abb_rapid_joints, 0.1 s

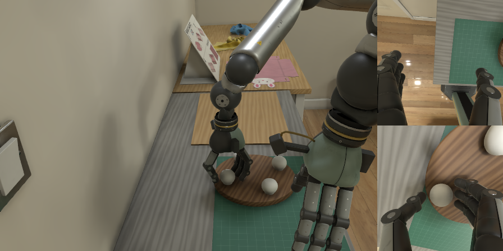R joints 104 -5 -136 67 -49 29 -40, 616 -5 50, 1 1 -100, -89 -46 -1, 50, tips 0 -34 145, 23 33 146, 0 33 147, -23 33 147. L joints 141 65 -134 125 -72 6 -125, 485 346 222, 26 -1 -97, 0 -100 1, 126, tips 0 76 145, 23 -74 147, 0 -74 147, -23 -74 147. Torso joints 720. Base. Camera 599 802 617, 12 -88 -45, -99 -10 -7
T_ROB_R: MoveAbsJ [103.7,-5.1,-136.0,66.8,-48.8,29.3,-39.7], vmax, fine, tool0;
T_ROB_R: g_MoveTo 49.5;
T_ROB_R: Set_thumb [0.0,-34.1,144.8];
T_ROB_R: Set_index [23.0,32.7,146.3];
T_ROB_R: Set_middle [0.0,33.1,146.9];
T_ROB_R: Set_ring [-23.0,33.0,146.6];
T_ROB_L: MoveAbsJ [140.7,64.7,-134.3,124.9,-71.9,5.6,-124.8], vmax, fine, tool0;
T_ROB_L: g_MoveTo 126.1;
T_ROB_L: Set_thumb [0.0,75.7,144.9];
T_ROB_L: Set_index [23.0,-74.0,146.6];
T_ROB_L: Set_middle [0.0,-74.0,146.6];
T_ROB_L: Set_ring [-23.0,-74.0,146.6];
Set_torso [720.3];
Set_base [0.0,0.0,0.0];

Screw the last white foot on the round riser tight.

T_ROB_R: MoveAbsJ [103.9,-5.7,-136.7,66.6,-48.6,30.1,-67.3], vmax, fine, tool0;
T_ROB_R: g_MoveTo 49.8;
T_ROB_R: Set_thumb [0.0,-33.6,144.8];
T_ROB_R: Set_index [23.0,32.9,146.3];
T_ROB_R: Set_middle [0.0,32.8,146.9];
T_ROB_R: Set_ring [-23.0,33.5,146.8];
T_ROB_L: MoveAbsJ [140.8,64.7,-134.3,124.8,-72.1,5.8,-124.8], vmax, fine, tool0;
Set_torso [718.7];
Set_base [-0.1,-0.1,0.0];
